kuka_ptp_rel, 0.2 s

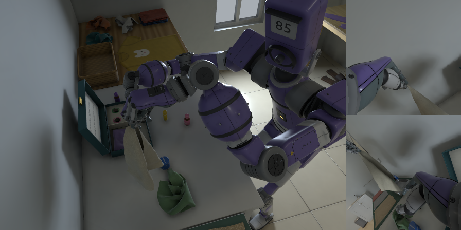R joints 75 57 -35 78 135 -64 5, 557 -227 221, -26 92 -30, 96 27 0, 22, tips 15 21 125, 15 73 126, 7 43 74, -10 40 66. L joints 120 7 -40 84 29 -90 29, 650 -19 469, 49 -7 -87, -83 27 -49, 0, tips 12 -44 125, 20 -50 126, 6 -45 63, -10 -43 56. Torso joints 370. Base. Camera 767 440 971, -32 -62 -72, -86 50 -5

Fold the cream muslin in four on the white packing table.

R: PTP_REL {A1 -3.20, A2 0.47, A3 1.63, A4 1.55, A5 2.90, A6 2.49, A7 -0.03}
L: PTP_REL {A1 1.54, A2 3.54, A3 -1.89, A4 4.77, A5 4.81, A6 -2.85, A7 2.99}
SET_torso({t1 -0.9})
